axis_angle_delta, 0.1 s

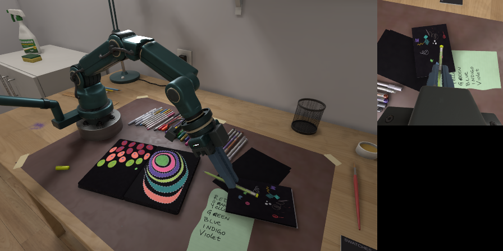R 511 -16 60, 53 6 -84, 10 -100 -2, 7. Camera 626 -341 434, -48 68 -56, 82 57 -2

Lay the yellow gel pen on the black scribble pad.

position: 4.7 1.9 -1.8; rotation: -0.07 -0.71 -0.70 7.2; gripper: 0.6
